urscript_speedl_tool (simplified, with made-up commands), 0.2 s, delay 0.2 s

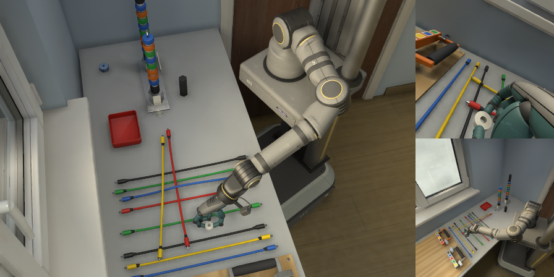R 4 1277 565, 1 94 -33, -100 0 -3, 10, tips 14 23 90, 15 54 92, 5 37 57. Base. Camera 1344, 0 82 57, 100 0 0

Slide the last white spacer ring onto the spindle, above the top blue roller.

speedl(in_tool([-0.138, 0.099, -0.191, -0.10, 0.04, 0.30]), a=5)
rq_move(255)
set_thumb([0.000, 0.006, -0.006])
set_index([0.002, -0.005, -0.004])
set_middle([0.000, 0.003, -0.006])
set_base([0.000, 0.000, 0.00])
